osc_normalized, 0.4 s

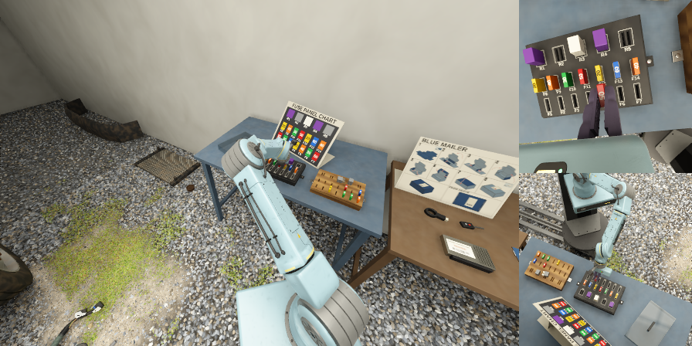R 714 -121 109, 43 -38 -82, -66 -75 0, 7. Base. Head -12 43. Camera 21 168 713, 72 -15 -68, -20 -98 0

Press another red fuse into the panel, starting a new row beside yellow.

[0.341, 0.472, -0.004, 0.000, 0.000, 0.000, 1.00, 0.000, 0.000, 0.000, 0.000, 0.000]
